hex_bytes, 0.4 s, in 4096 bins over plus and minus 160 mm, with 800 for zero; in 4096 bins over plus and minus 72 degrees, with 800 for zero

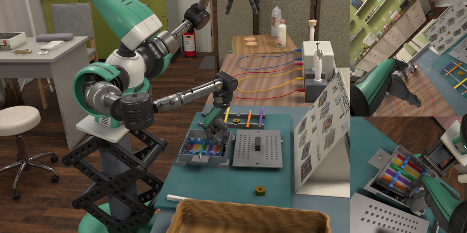R 107 720 1286, 38 92 -12, -88 40 26, 6, tips 15 35 124, 24 56 126, 6 57 125, -10 41 61, -21 40 55. L 238 356 1681, 0 100 0, -93 0 38, 96, tips 15 12 123, 21 -106 124, 4 -106 125, -13 -107 122, -28 -104 102. Base. Camera 765, -3 43 90, 100 8 0

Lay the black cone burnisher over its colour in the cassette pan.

80680681B7C87FC807FFF8068167FE7F37F57FC8008008007F47FE7F58018097EC800800800800800800000800800800800800800800800800800800800800800800800800800
